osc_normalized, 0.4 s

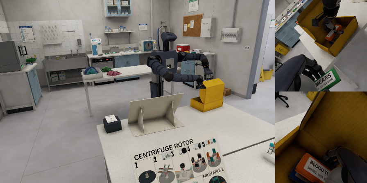R 620 -5 66, 2 -1 -100, 99 -17 2, 41, tips 15 21 124, 21 77 125, 4 78 125, -13 78 122, -28 76 109. L 430 250 173, 3 -2 -100, -86 51 -3, 32, tips 15 -25 124, 21 -71 125, 4 -71 125, -13 -72 121, -27 -69 109. Base. Camera 1486 -1397 726, -78 53 -34, 58 82 -5

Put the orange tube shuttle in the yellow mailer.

[0.008, 0.000, -0.157, 0.000, 0.000, 0.000, 0.46, 0.000, 0.000, 0.000, 0.000, 0.000, 0.000, 0.000, 0.000, 0.000, 0.000, 0.000, 0.000, 0.000, 0.000, 0.000, 0.000, 0.000, 0.000, 0.000, 0.000, 0.000, 0.64, 0.000, 0.000, 0.000, 0.000, 0.000, 0.000, 0.000, 0.000, 0.000, 0.000, 0.000, 0.000, 0.000, 0.000, 0.000, 0.000, 0.000, 0.000]
